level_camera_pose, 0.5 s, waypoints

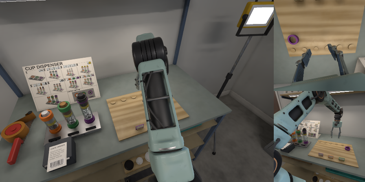R 41 547 705, 0 100 -1, -84 -1 -54, 72. Base. Camera 691, 0 65 76, 100 0 0
R510637426500600499416499446072 B500500500

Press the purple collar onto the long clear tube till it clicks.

R549653433500600499414500448072
